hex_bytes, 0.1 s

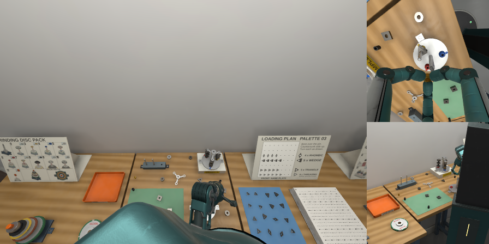R 126 751 188, -1 100 0, -86 -1 -51, 9, tips 0 -14 136, 11 6 136, -10 6 136. Base. Head 50 46. Camera 1729, 0 72 69, 100 0 0

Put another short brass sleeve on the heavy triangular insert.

8237C481F7F680D816FFF800800800800800800800800800800800800800800
